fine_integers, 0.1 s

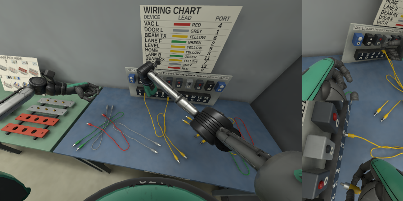R 600 28 171, 60 43 -67, -26 -69 -68, 2, tips 20 33 107, 19 56 109, 7 45 62, -10 43 55, -22 42 51. L 481 290 217, -22 -73 -65, -97 24 5, 11, tips 17 -28 106, 17 -66 108, 6 -43 74, -10 -40 66, -22 -39 60. Base. Head 0 45. Camera 88 0 595, 70 0 -72, 0 -100 0
60032,2777,17052,-23284,6258,-6708,233,1997,3325,10669,1915,5597,10857,659,4518,6223,-1008,4316,5545,-2197,4194,5064,48137,28980,21668,14739,-18377,6236,1110,1720,-2847,10645,1741,-6569,10755,642,-4344,7412,-990,-4018,6604,-2175,-3912,5955,0,0,0,-17,7841

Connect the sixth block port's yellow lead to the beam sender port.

60051,2807,17044,-23292,6258,-6704,0,2032,4121,10204,2058,4656,10314,658,4521,6287,-1022,4345,5529,-2157,4193,5061,48172,28995,21647,14739,-18374,6233,1138,1739,-2787,10636,1716,-6578,10757,641,-4346,7424,-993,-4010,6598,-2156,-3914,5966,3,2,1,-15,7822
